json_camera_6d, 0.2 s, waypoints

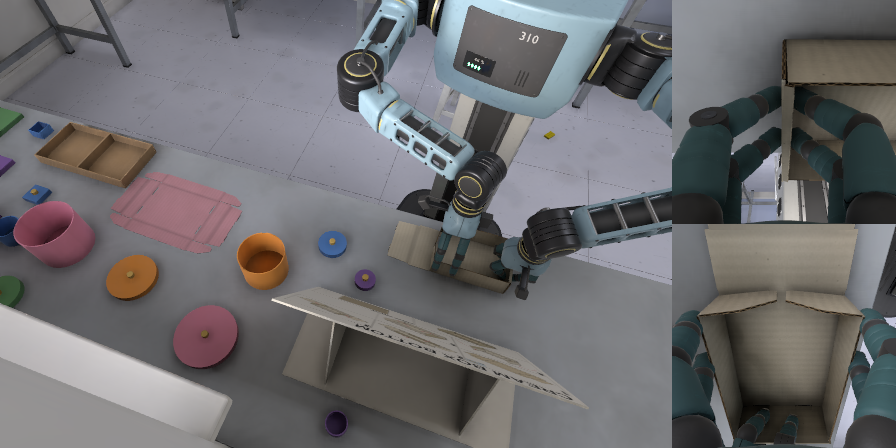R 252 42 862, 1 57 82, 34 -78 53, 109, tips 19 -65 131, 19 61 132, -19 60 132, -19 -65 131. L 374 95 842, 9 36 93, -94 -28 20, 0, tips 18 9 130, 19 -6 130, -19 -6 130, -19 9 131. Base. Camera 781, -1 -57 -82
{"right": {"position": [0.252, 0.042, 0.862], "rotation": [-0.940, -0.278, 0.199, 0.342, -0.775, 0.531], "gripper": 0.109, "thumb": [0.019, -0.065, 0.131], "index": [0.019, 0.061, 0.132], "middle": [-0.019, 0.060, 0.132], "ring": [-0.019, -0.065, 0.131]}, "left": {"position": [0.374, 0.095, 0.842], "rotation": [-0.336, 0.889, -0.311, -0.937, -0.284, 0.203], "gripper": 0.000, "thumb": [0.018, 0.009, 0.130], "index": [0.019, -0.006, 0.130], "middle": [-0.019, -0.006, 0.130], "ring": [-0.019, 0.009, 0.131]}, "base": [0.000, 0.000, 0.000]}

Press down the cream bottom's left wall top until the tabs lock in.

{"right": {"position": [0.252, 0.042, 0.862], "rotation": [-0.940, -0.278, 0.199, 0.342, -0.776, 0.530], "gripper": 0.095, "thumb": [0.019, -0.063, 0.132], "index": [0.019, 0.058, 0.133], "middle": [-0.019, 0.055, 0.134], "ring": [-0.019, -0.060, 0.133]}, "left": {"position": [0.374, 0.096, 0.842], "rotation": [-0.336, 0.889, -0.312, -0.937, -0.284, 0.203], "gripper": 0.000, "thumb": [0.018, -0.015, 0.114], "index": [0.019, 0.028, 0.103], "middle": [-0.019, 0.029, 0.102], "ring": [-0.019, -0.028, 0.102]}, "base": [0.000, 0.000, 0.000]}
